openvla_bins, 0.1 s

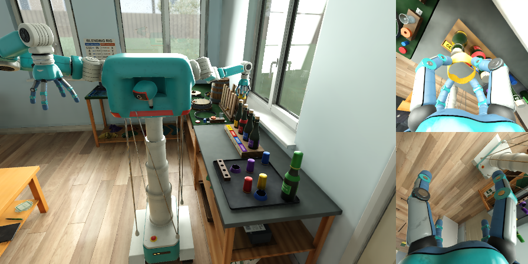R -515 -115 772, -2 90 44, 99 -5 14, 126, tips 0 -73 123, 72 0 123, 0 72 123, -72 0 123. L 342 -288 1656, -3 90 44, 100 0 8, 50, tips 0 31 123, 33 0 123, 0 -32 123, -31 0 123. Base. Camera 793, 2 -90 -44

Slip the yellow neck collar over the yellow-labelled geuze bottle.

128 128 128 128 128 128 255 128 128 128 128 128 128 128 128 128 128 128 128 128 128 128 128 128 128 95 128 128 128 128 128 128 128 128 128 128 128 128 127 128 128
